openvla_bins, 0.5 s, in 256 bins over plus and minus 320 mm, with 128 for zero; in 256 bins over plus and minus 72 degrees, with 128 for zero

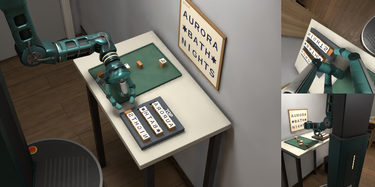R -52 35 1700, 29 93 24, -35 -13 93, 40, tips 0 30 106, 24 14 155, -24 14 152. Base. Camera 1357, -2 -67 -74

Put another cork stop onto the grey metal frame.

104 97 158 178 104 142 69 128 128 128 128 128 128 128 128 128 128 128 128
